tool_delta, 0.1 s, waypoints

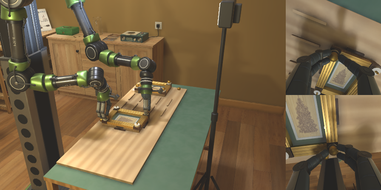R -203 685 1211, -3 100 -7, -36 -8 -93, 18, tips 0 -19 145, 12 16 146, -12 15 146. L 9 685 1263, 0 100 8, -10 8 -99, 16, tips 0 20 144, 12 -13 145, -12 -15 146. Camera 1572, -1 43 90, 100 1 0

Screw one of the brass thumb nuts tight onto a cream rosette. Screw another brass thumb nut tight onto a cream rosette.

R501499499501506413496t500503501i500498501m500498500 L499501499498495411501t500501500i500500500m500503500
